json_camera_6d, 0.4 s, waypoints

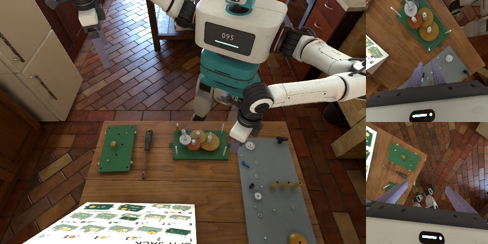R -288 -258 735, 4 56 83, -30 -78 54, 128. L 192 84 708, 2 56 83, 58 -68 44, 28. Base. Camera 812, -3 -56 -83
{"right": {"position": [-0.288, -0.258, 0.735], "rotation": [-0.953, 0.268, -0.140, -0.300, -0.785, 0.542], "gripper": 0.128}, "left": {"position": [0.192, 0.084, 0.708], "rotation": [-0.812, -0.472, 0.343, 0.583, -0.680, 0.445], "gripper": 0.028}, "base": [0.000, 0.000, 0.000]}

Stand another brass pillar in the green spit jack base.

{"right": {"position": [-0.288, -0.258, 0.735], "rotation": [-0.953, 0.267, -0.141, -0.300, -0.785, 0.542], "gripper": 0.128}, "left": {"position": [0.324, 0.163, 0.661], "rotation": [-0.813, -0.468, 0.347, 0.582, -0.683, 0.442], "gripper": 0.028}, "base": [0.000, 0.000, 0.000]}
